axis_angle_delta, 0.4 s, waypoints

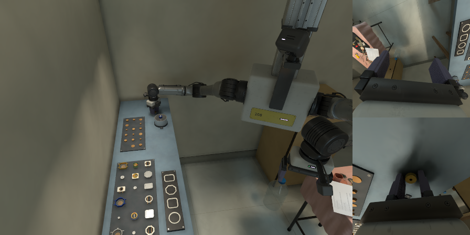R -49 -753 20, 0 0 -100, -96 28 0, 32. L 580 62 386, 0 0 -100, 0 -100 0, 94. Camera 1078 -129 914, -74 -30 -60, -36 93 -1

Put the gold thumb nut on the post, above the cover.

right position: 0.0 0.0 -0.3; rotation: -0.97 -0.22 -0.08 0.1; gripper: 1.8
left position: 0.0 0.0 0.0
